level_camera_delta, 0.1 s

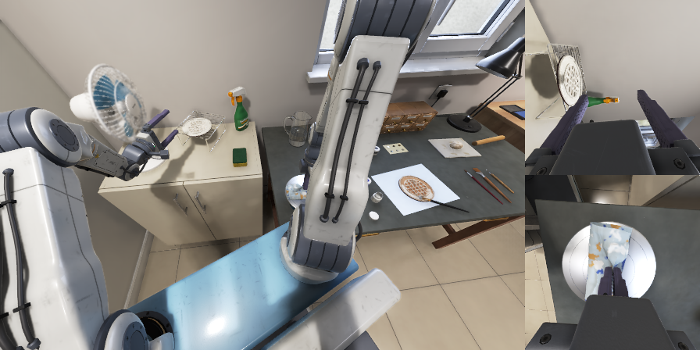R 167 567 397, 0 100 -2, -8 2 100, 2. L -359 419 591, 29 0 96, 0 -100 0, 80. Camera 1428, 0 78 62, 100 0 0

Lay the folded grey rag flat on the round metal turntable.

R499517502502500500498 L500500500
